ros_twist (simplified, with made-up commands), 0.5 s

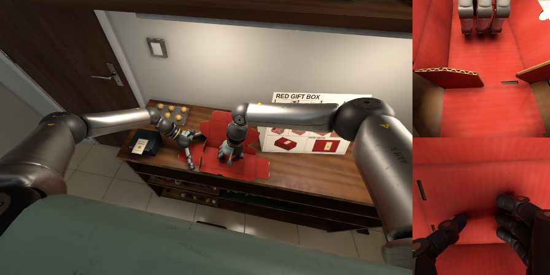R 494 -31 21, 2 1 -100, 0 100 1, 35, tips 0 -27 145, 23 26 147, 0 25 146, -23 26 146. L 505 104 25, -12 -82 -57, -99 16 -2, 126, tips 0 102 125, 23 -101 129, 0 -101 130, -23 -101 130. Base. Head 11 55. Camera 125 14 707, 56 11 -82, 19 -98 0

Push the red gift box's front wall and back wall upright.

right_twist: {linear: {x: -0.001, y: 0.001, z: 0.000}, angular: {x: 0.00, y: 0.00, z: 0.00}}
right_gripper: {position: 0.036}
right_thumb: {thumb_x: 0.000, thumb_y: 0.000, thumb_z: 0.000}
right_index: {index_x: 0.000, index_y: 0.000, index_z: 0.000}
right_middle: {middle_x: 0.000, middle_y: 0.000, middle_z: 0.000}
right_ring: {ring_x: 0.000, ring_y: 0.000, ring_z: 0.000}
left_twist: {linear: {x: -0.045, y: -0.032, z: 0.004}, angular: {x: -0.22, y: 0.00, z: 0.27}}
left_gripper: {position: 0.126}
left_thumb: {thumb_x: 0.000, thumb_y: 0.000, thumb_z: 0.000}
left_index: {index_x: 0.000, index_y: -0.002, index_z: 0.000}
left_middle: {middle_x: 0.000, middle_y: 0.000, middle_z: 0.000}
left_ring: {ring_x: 0.000, ring_y: 0.000, ring_z: 0.000}
cmd_vel: {linear: {x: 0.000, y: 0.000}, angular: {z: 0.000}}
head: {pan: 0.00, tilt: 0.00}
